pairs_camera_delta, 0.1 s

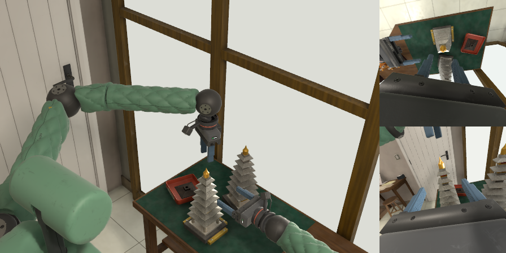R 140 244 1544, -69 -40 60, 73 -39 57, 88. L 60 95 1549, 1 83 56, -38 -52 77, 46. Camera 1314, -1 -83 -56

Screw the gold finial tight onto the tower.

R: position x=+0 y=+0 z=+1 rotation rx=+0.0 ry=+0.0 rz=+0.0 | L: position x=+0 y=-8 z=-6 rotation rx=+0.0 ry=-0.1 rz=+0.1
